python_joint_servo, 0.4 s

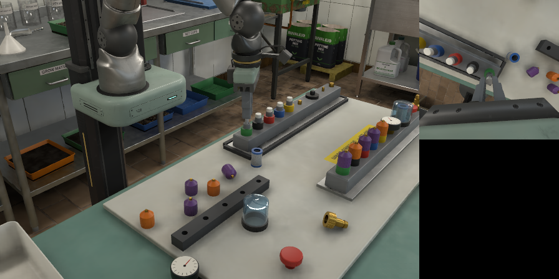R joints 5 23 7 109 -2 46 -27, 524 17 117, 4 3 -100, 50 -87 -1, 14. Torso joints 530. Camera 1079 -722 542, -59 65 -48, 74 68 0
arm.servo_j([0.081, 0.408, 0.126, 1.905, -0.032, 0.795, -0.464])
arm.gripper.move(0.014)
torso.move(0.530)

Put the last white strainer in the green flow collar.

arm.servo_j([0.079, 0.425, 0.124, 1.913, -0.035, 0.769, -0.462])
arm.gripper.move(0.000)
